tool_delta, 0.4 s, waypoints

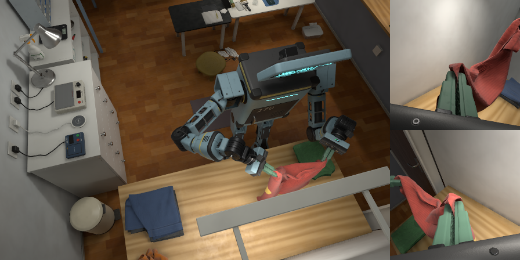R 327 1067 317, 82 43 -37, -41 0 -91, 2. L 579 1132 392, -57 16 -81, -82 1 58, 3. Base. Camera 2414, 0 90 44, 100 1 0

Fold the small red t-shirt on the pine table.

R443502513518508492498 L537501493493481502497 B500500500
